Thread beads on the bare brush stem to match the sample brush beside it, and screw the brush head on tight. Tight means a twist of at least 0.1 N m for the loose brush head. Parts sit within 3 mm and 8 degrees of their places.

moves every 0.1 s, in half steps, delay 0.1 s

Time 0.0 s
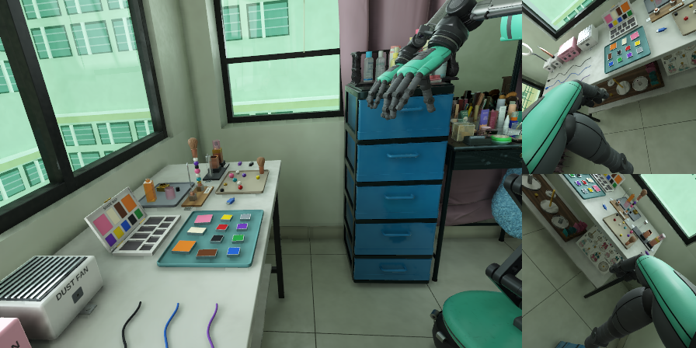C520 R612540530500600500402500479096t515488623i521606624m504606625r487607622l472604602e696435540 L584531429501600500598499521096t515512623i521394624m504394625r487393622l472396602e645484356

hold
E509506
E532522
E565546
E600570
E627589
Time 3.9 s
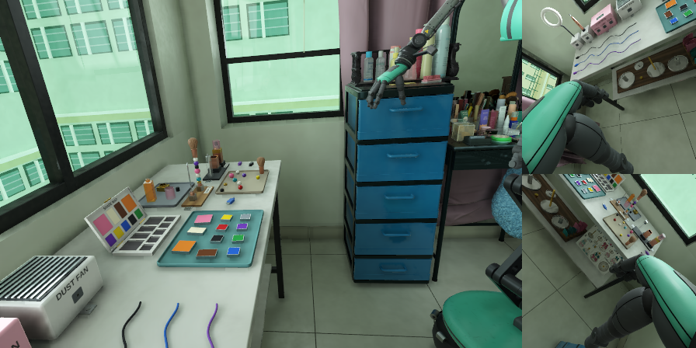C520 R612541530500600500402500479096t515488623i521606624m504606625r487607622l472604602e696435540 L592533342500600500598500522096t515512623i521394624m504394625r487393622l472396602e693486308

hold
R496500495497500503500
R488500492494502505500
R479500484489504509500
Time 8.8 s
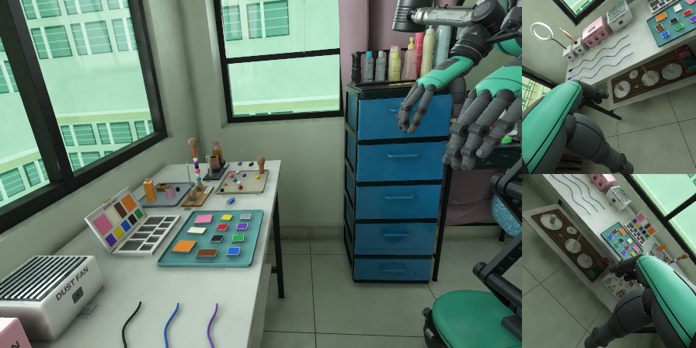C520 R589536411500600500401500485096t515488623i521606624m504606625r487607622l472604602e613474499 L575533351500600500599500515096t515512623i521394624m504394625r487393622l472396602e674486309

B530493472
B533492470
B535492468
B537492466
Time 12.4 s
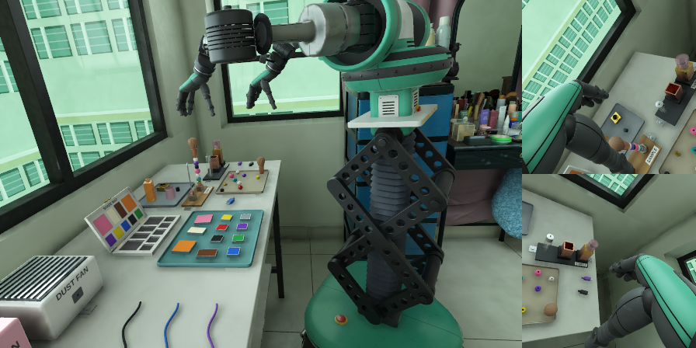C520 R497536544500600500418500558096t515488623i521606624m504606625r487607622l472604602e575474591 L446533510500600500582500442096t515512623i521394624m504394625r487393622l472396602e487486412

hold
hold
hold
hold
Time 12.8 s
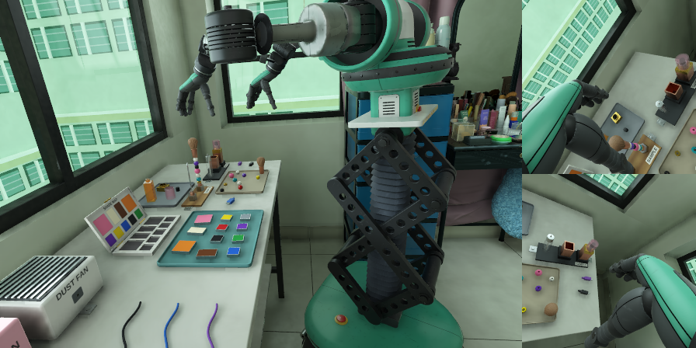C520 R497536544500600500418500558096t515488623i521606624m504606625r487607622l472604602e575474591 L446533510500600500582500442096t515512623i521394624m504394625r487393622l472396602e487486412

Ri501500500r500489501l500498501
Ri502500500m501500500r500458494l502476507
Ri502500500m502500500r502437467l506446496
Rm502500500r503449447l507439468
Rr502476456l504462454
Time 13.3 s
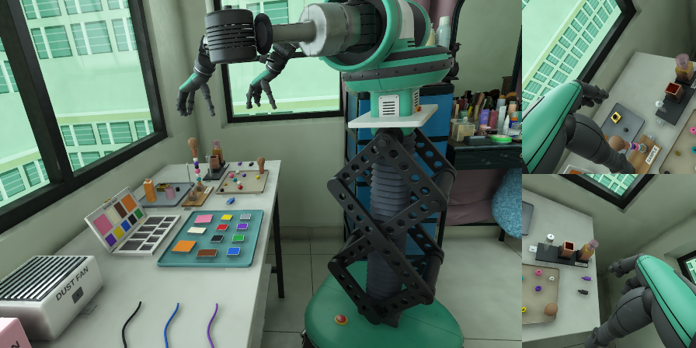C520 R497536544500600500418500558096t515488623i523605624m505606625r488563614l474577609e575474591 L446533510500600500582500442096t515512623i521394624m504394625r487393622l472396602e487486412

Rr501496479l502489463
Rl500500484
Rr500501495l501500494
Rr500501496 Lm500502500
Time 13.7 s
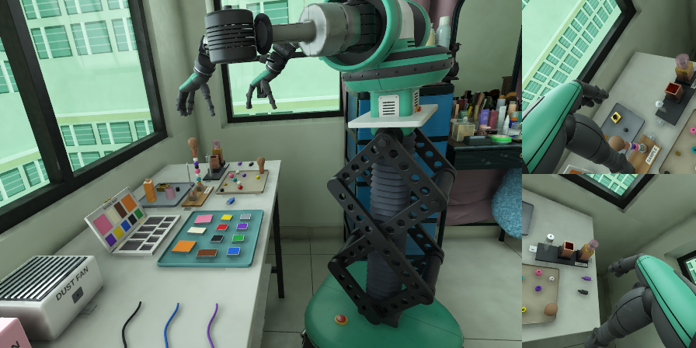C520 R497536544500600500418500558096t515488623i523606624m506606625r490539570l479539562e575474591 L446533510500600500582500442096t515512623i521394624m504394625r487393622l472396602e487486412

Rr500500498 Li498500500m500519499r500511501l500502501
Rr500500499 Li496500500m500544485r500542494l502524507
Li495500500m502555462r502563467l506554496
Lm502541456r503551448l507561468
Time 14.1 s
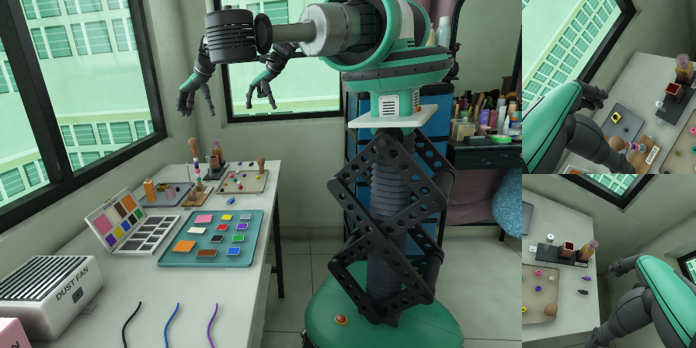C520 R497536544500600500418500558096t515488623i523606624m506606625r490540567l479539559e575474591 L446533510500600500582500442092t515512623i519394624m504416623r487409622l472402605e487486412

Li498500500m502518469l504538454
Ll502511463
Lm500501493l500500484
Ri501498501 Li500501500r500500495l501500494
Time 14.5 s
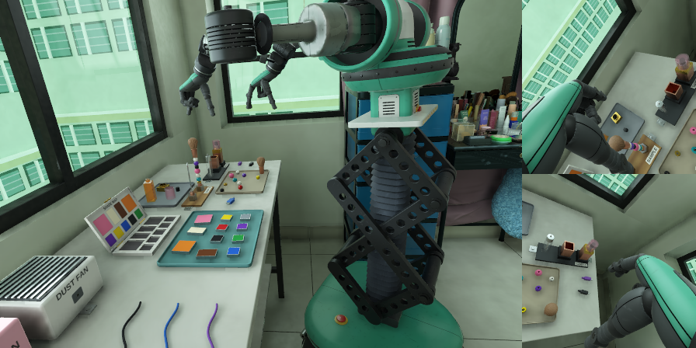C520 R497536544500600500418500558096t515488623i523606624m506606625r490540566l479539559e575474591 L446533510500600500582500442072t515512623i516395624m506456579r490460571l478461565e487486412

R500514496t500506501i501491501m500494500 Lt500494501i500506501
R498540492t500511501i500486501m500488500 Lt500489501i500511501
R497568486500502500500t500511501i500488500m500488500 Lt500488501i500514498
R495586480t500512500i500490500m500488500e473540483 Lt500489499i499514492
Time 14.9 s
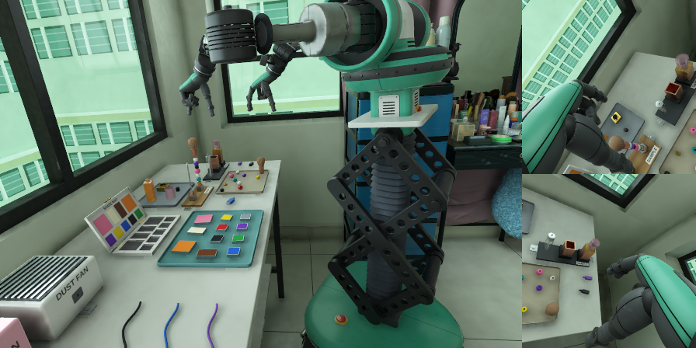C520 R497539543500600500418500558090t515494624i524596626m506600625r490540566l479539559e574476591 L446533510500600500582500442063t515506624i516401625m506457575r490460567l479461559e487486412

R495596478500504500500t500513500i500489500m500488500e471544479 Lt500489494i500514485
R495600478t500513500i500489500m500488500e471552475 Lt500487485i501512485
R495598480500504502500t500504500i500499500m500498500e475554475 Lt500489484i501510491
R497600480t501514499i500495499m500494499r500501498l500501499e475554473 Lt500492488i501510497
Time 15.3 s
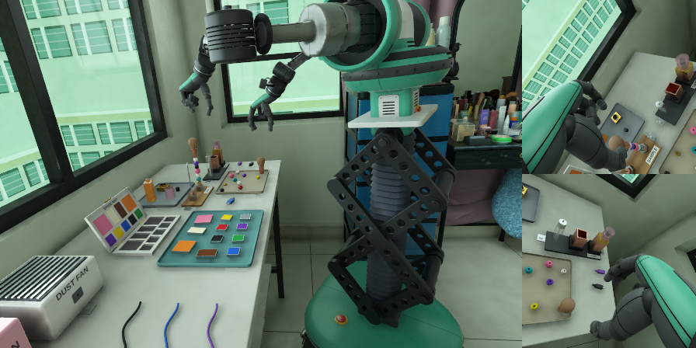C520 R496558539501600500420501560059t515509624i524582626m506585625r490540566l479539559e569485586 L446533510500600500582500442036t516490618i516421611m506457575r490460567l479461559e487486412

R497588482500502502500t500503500i500498500m500496500r500501500l500501500e479548473 Lt501490495i501506500
R497574488t500508499i500494499m500494499r500500499 Lt502490498i501505500
R498546494t501518497i499489499m500489498r500500497l500500498 Lt501493500i500501500
R502522498500502500500t500497500i500501500m501500500r500500501l500499501 Lt500498499i501505498m500500498r500499498l500499499
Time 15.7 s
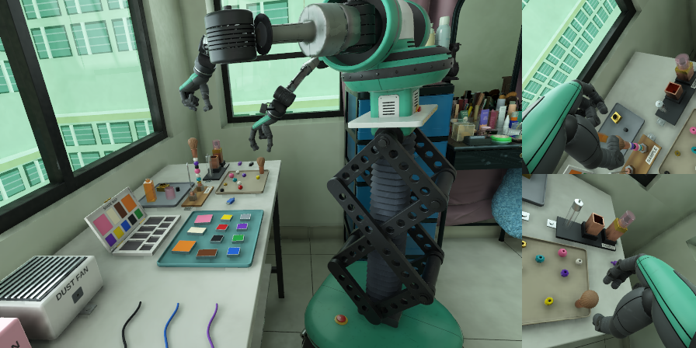C520 R495576536500600500421500561047t515517624i524578625m506579625r490541566l479540559e564495581 L446533510500600500582500442020t517478607i517430608m506457575r490460567l479461559e487486412

Rm500503501 Lt499503500i500503500m500500499r500499500l500500501
Rr500500502 Lt500499500l500500501
Lt501497500m500500501l500500501
Lt501496500
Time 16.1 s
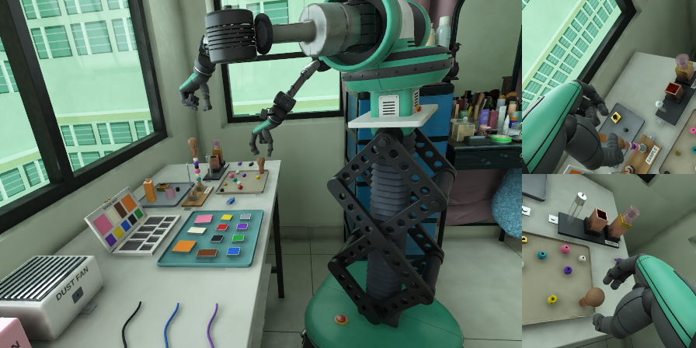C520 R495579536500600500421500562048t515516624i524579625m506579625r490541566l479539560e564497580 L446533510500600500582500442016t516477607i517434608m506457573r490459566l479461560e487486412

R498500500 Lt501497499i501504499r500500499
R494500500 Lt500498500i500501500
R492502498 Lt500496499i501504498m500500499l500500499
R492506498 Lt500499500i500499500m500499500l501500500
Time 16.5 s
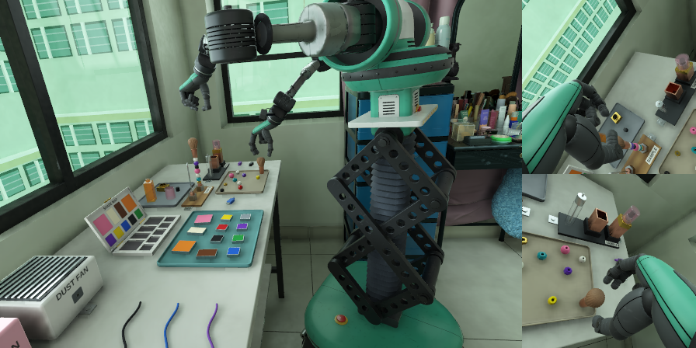C520 R495579536500600500421500562050t515514624i524579625m506579625r490540566l479539560e564497580 L446533510500600500582500442011t518472606i518436608m506457574r490459566l479461560e487486412

R494512498t500504500i500497500m500497500 Ll501500500
R496516500t500505500i500495500m500495500 Lt500502501i499498501m500500501l500500501
R498520500t500502500i500500501m501500500
R498520498t500505500i500498500m500498500r500500499l500501499 Lt500501500
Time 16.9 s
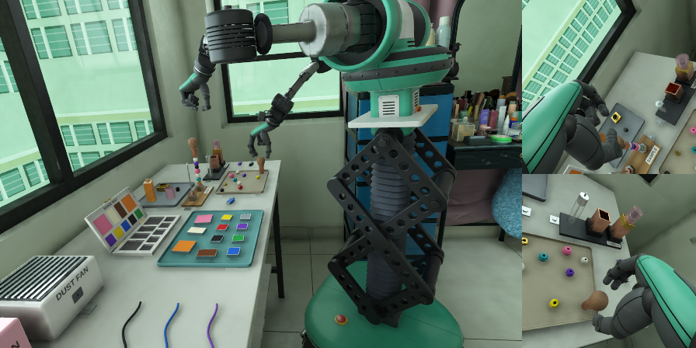C520 R493582536500600500421500562045t515517624i524577625m506577625r490540566l479539560e563499579 L446533510500600500582500442011t517471606i518435608m506456574r490459566l479461560e487486412

R498518500t500502500i500497500m500497500r500499500l500501500
R500512500t500504500i500494499m500495500r500500501
Rt499503500i500495500m500495500r500500501
R502502500t499504500i500495500m500495500
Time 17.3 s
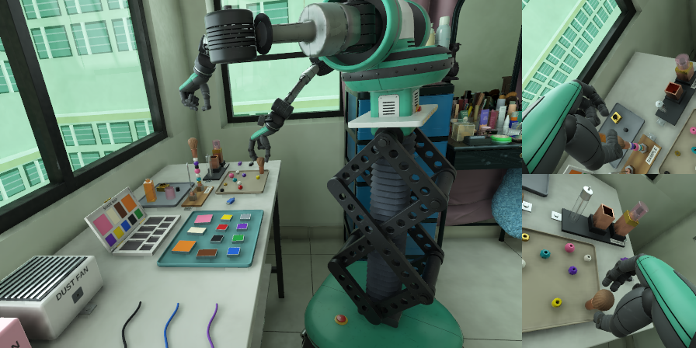C520 R493585536500600500421500562038t516520624i524573625m506574625r490540566l478539560e563501578 L446533510500600500582500442011t517472606i517435608m506457574r490459566l479461560e487486412

R500500500i500496500m500495500
Rt500503500i500495500m500495500
Rt500504500i500495500m500495500
Rt500499500i500495500m500498500
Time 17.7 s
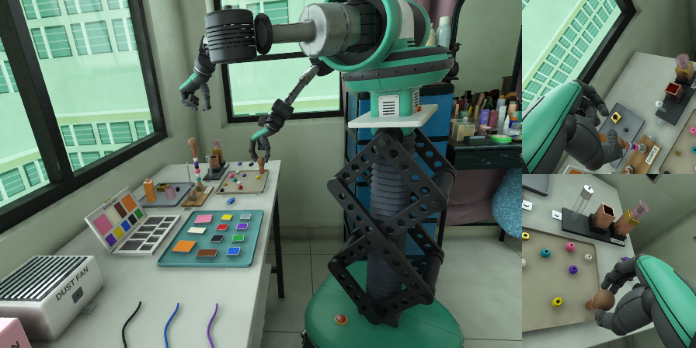C520 R493586536500600500421500562030t515523624i524568625m506568625r490540566l478540560e563501578 L446533510500600500582500442011t517472606i517435608m506457574r490459566l479461560e487486412

Rt501503499i500499499r500500499
R502494502t501508498i499499499m500498499r500500498l501500498 L502502502500496500500
R503472512500504500500t501514497i499497499m500496498r500500497e503478512 L505516512502482500500
R505450530500510500500t501512498m500495498r500500497l501500497e511466523 L509530522502470498500
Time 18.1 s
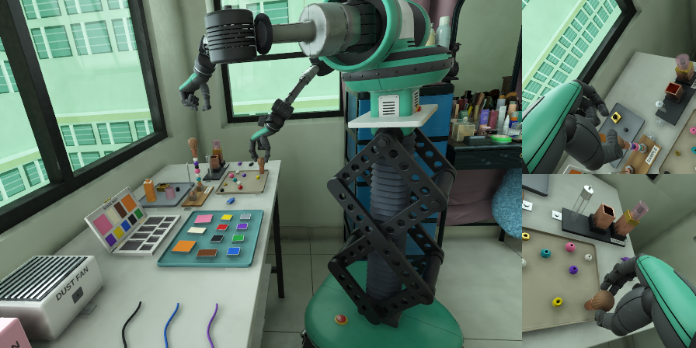C520 R493585536500600500421500562028t515524624i524566625m506567625r490540566l479540559e563501578 L446533510500600500582500443011t517472606i517435608m506457574r490459566l479461560e487486412

R509440561500522500500i499494499r500500497e522464535 L511536527502462498500l500500499
R516444587500534500500m500494498r500500497l500500498e534468542 L509536528502460500500
R519452603500540500500r500500497l500500498e540472544 L509538526504460500500
R519456609500540500500r500500497l500500498e540474540 L509538526504460500500r500500501
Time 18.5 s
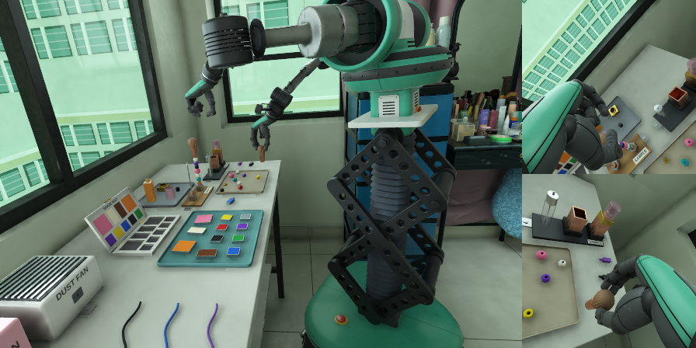C520 R495575546500600500431500572026t515525624i523567625m506567625r490540562l479540556e567495584 L447540515501600502594500465011t517472606i517435608m506457574r490459566l478461559e484488420

R521462609500540500500e540478536 L509538524504460500500
R519460609500542500500r500501497l500501498 L509538524504460500500
R519458609500542500500 L507538524504460500500
R519460609502540498500 L507542524502460500500
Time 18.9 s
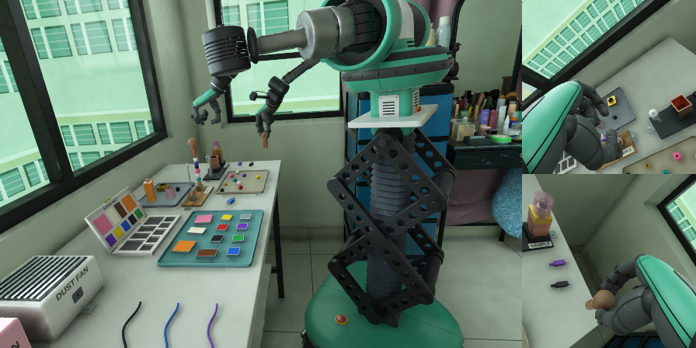C520 R499566568499600500454500589026t515525624i523566625m507566625r490540559l479540554e576490592 L449548520500600505600500492011t517472606i517435608m506457574r490459566l478461559e482492430

R519460607502540498500r499501498l500501498e531480520 L507540522502462500500
R521462607500540498500e529478517 L507540520504462500500
R521460609500540500500e525480515 L507542518504460500500
R519460605502540500500t500511497r500502499 L509544516504460502500
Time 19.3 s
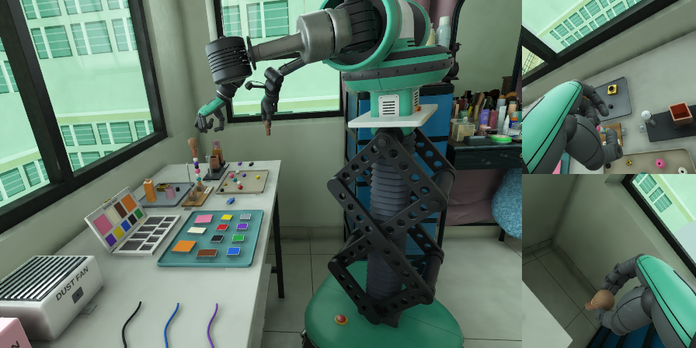C520 R503558590500600499481500598026t515525624i523566625m507566625r490541556l478541552e583486597 L450556525499600507598500520011t517472606i517435608m506457574r490459566l478461559e482497441

R517462595502536500500 L510544510502460502500
R514470579502530500500 L512542505502462502500
R510484547 L514544495502462502500
R503494516500506500500 L515542487504460502500
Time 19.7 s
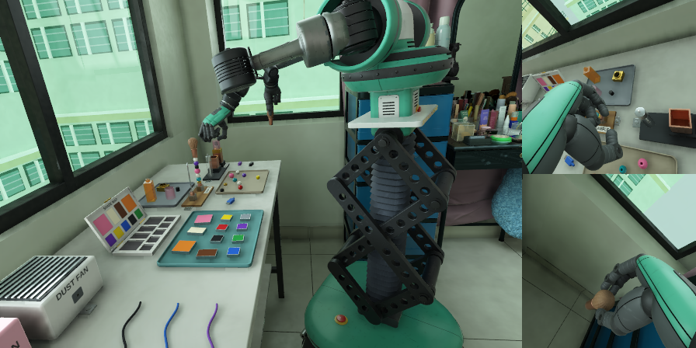C520 R507551610500600500507500600026t515525624i523566625m507566625r490543556l478542551e587484599 L452566527496600508588500547011t517472606i517435608m506457574r490459566l478461559e484503451

R500498500 L515540479504460502500
L515536475504460502500e507512512
L515532471502460502500e504504510
L515530471502462502500
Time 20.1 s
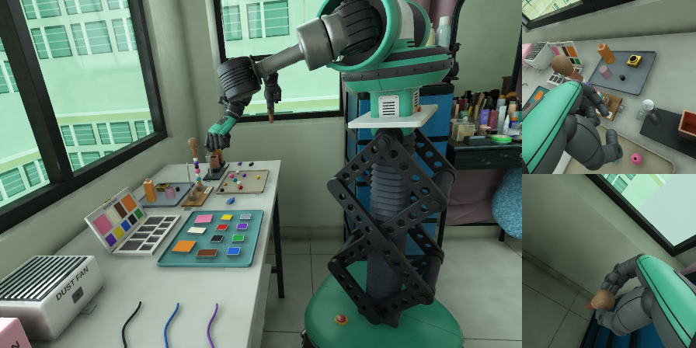C520 R507550612500600500509500600026t515525624i523566625m507566625r490543556l478542551e587484599 L455574524492599509572500570011t517472606i517435608m506457574r490459566l478461559e486507455

L515534471502462502500
L513534471502460502500
L513536473502460502500
L511538477502460502500
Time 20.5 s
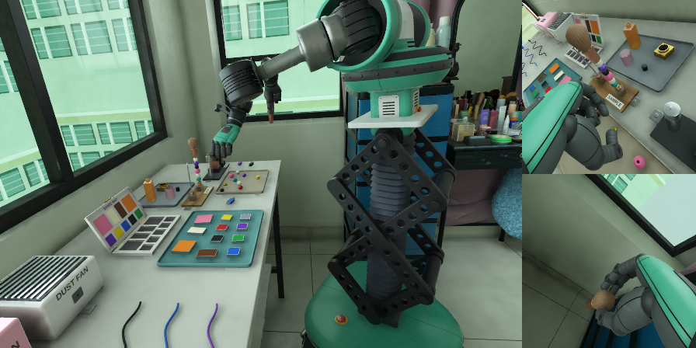C520 R507550612500600500509500600026t515525624i523566625m507566625r490543556l478542551e587484599 L458581518488599507550500587011t517472606i517435608m506457574r490459566l478461559e487510456

L509542482500462504500
L507544486500462504500
L506546490500466502500
L504542492502472502500
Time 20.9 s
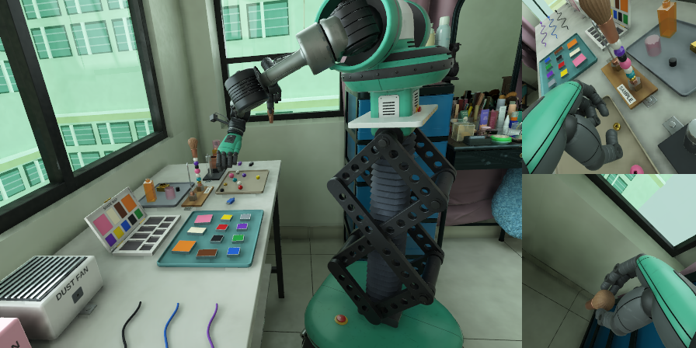C520 R507550612500600500509500600026t515525624i523566625m507566625r490543556l478542551e587484599 L460589514484599504524500597011t517472606i517435608m506457574r490459566l478461559e490516459

L502526496500484502500
hold
hold
hold
